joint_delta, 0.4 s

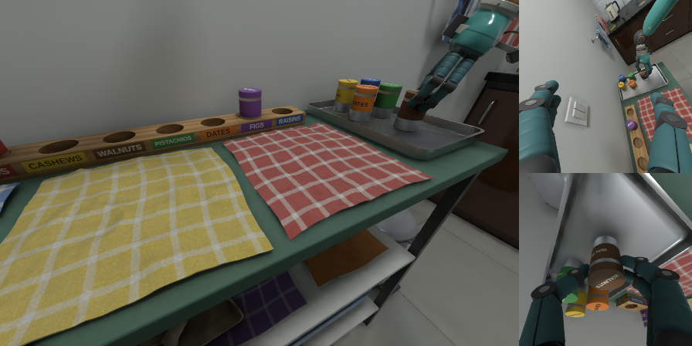R joints 37 117 -48 99 -47 42 41, 424 -529 70, 29 19 -94, -58 82 -1, 40, tips 0 -29 145, 12 28 146, -12 29 147. L joints 148 53 -86 94 130 -32 46, 468 -160 499, 25 -87 -43, -78 8 -62, 126, tips 0 75 145, 12 -74 147, -12 -74 147. Torso joints 424. Base. Head -26 34. Camera 181 -39 175, 75 -37 -55, -44 -90 0

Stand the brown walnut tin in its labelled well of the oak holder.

R516549523515530539510485t500516495i500487497m500487497 B500500500
